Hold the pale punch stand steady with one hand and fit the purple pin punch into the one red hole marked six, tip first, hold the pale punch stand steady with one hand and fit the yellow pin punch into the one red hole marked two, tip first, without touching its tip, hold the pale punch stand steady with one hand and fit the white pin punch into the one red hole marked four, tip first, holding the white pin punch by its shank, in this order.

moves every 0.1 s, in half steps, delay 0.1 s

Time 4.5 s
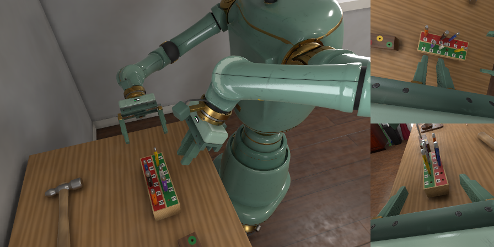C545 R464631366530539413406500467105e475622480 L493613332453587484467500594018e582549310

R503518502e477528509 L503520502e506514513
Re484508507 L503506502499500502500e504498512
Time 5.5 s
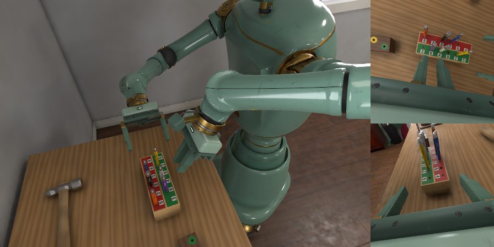C545 R465639363530539413406500467105e473629478 L487620331453587483466500594018e576550313

R511538464 L463540488
R513532468 L467540489502500501500
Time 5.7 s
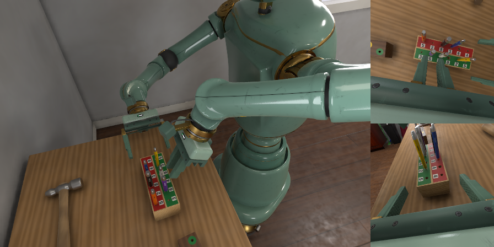C545 R466643359530539413406500467105e474630474 L483625329453587483466500594018e571551312

R511524471 L470538491
R510520476 L476532492
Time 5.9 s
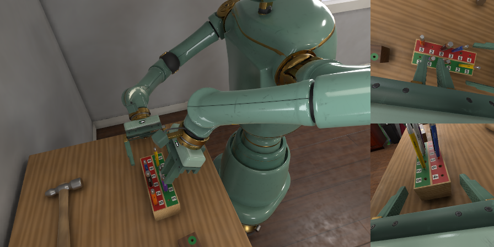C545 R467645357530539413406500467105e475631472 L481628328453587483466500594018e569551312

R507512485 L486518496
hold
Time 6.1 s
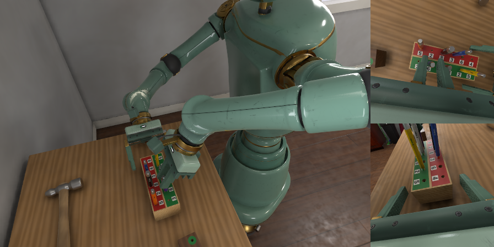C545 R468648354530539413406500467105e477632469 L478631327453587483466500594018e564553312

hold
hold
